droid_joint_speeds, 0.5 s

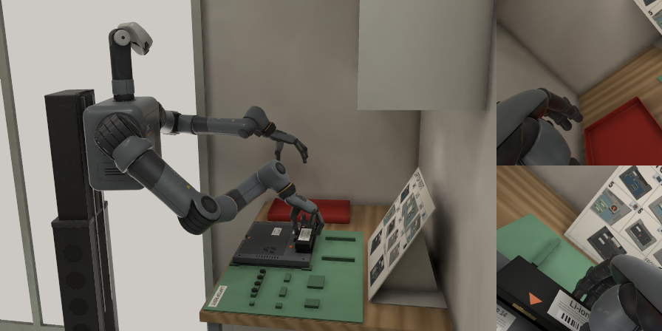R joints 42 12 -58 84 6 -85 77, 597 41 64, -1 0 -100, 98 -19 -1, 40, tips 17 18 124, 26 75 125, 6 75 125, -14 43 56. L joints -1 77 -6 119 45 -52 39, 573 400 214, 18 6 -98, -98 1 -18, 85, tips 17 4 124, 28 -97 125, 6 -98 125, -17 -97 121. Torso joints 684. Base. Camera 453 -1560 666, -2 97 -23, 100 2 -3

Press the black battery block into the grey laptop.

[0.00, 0.01, -0.02, -0.03, 0.01, 0.04, 0.04, 0.73, 0.000, 0.000, 0.000, 0.000, 0.000, 0.000, 0.000, 0.000, 0.000, 0.000, 0.000, 0.000, 0.00, 0.00, 0.00, 0.00, 0.00, 0.00, 0.00, 0.12, 0.000, 0.000, 0.000, 0.000, 0.000, 0.000, 0.000, 0.000, 0.000, 0.000, 0.000, 0.000, 0.000, 0.000, 0.000, 0.000]
